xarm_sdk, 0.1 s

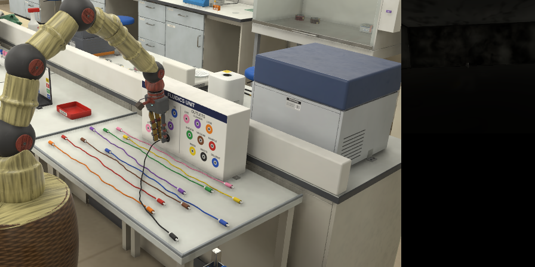R 657 80 75, 14 1 -99, 0 -100 -1, 25. Base. Camera -499 -1369 889, 63 67 -39, 74 -67 4
arm.set_servo_cartesian([657.0, 79.8, 74.9, -179.7, -8.3, 0.2])
arm.set_gripper_position(160)
base.move(0.0, 0.0, 0.0)

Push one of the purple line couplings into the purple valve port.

arm.set_servo_cartesian([657.2, 79.9, 74.7, -179.7, -8.4, 0.1])
arm.set_gripper_position(158)
base.move(-0.1, 0.2, 0.0)
